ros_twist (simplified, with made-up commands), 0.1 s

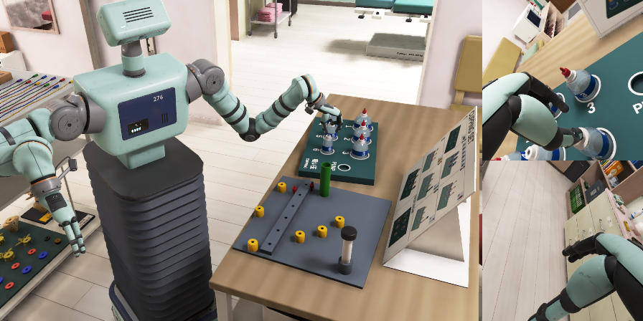R 428 -365 232, 0 0 -100, 100 0 0, 81, tips 13 -10 103, 18 89 104, 3 90 105. L 302 594 121, 1 5 -100, -51 -86 -4, 15, tips 12 -20 104, 13 -58 105, 5 -37 62. Base. Camera 1306 -507 925, -69 48 -53, 59 81 -3

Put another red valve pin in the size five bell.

right_twist: {linear: {x: 0.000, y: 0.000, z: 0.000}, angular: {x: 0.00, y: 0.00, z: 0.00}}
right_gripper: {position: 0.081}
right_thumb: {thumb_x: 0.000, thumb_y: 0.000, thumb_z: 0.000}
right_index: {index_x: 0.000, index_y: 0.000, index_z: 0.000}
right_middle: {middle_x: 0.000, middle_y: 0.000, middle_z: 0.000}
left_twist: {linear: {x: 0.107, y: -0.205, z: -0.013}, angular: {x: 0.01, y: -0.02, z: -0.37}}
left_gripper: {position: 0.015}
left_thumb: {thumb_x: 0.000, thumb_y: 0.000, thumb_z: 0.000}
left_index: {index_x: 0.000, index_y: 0.000, index_z: 0.000}
left_middle: {middle_x: 0.000, middle_y: 0.000, middle_z: 0.000}
cmd_vel: {linear: {x: 0.000, y: 0.000}, angular: {z: 0.00}}
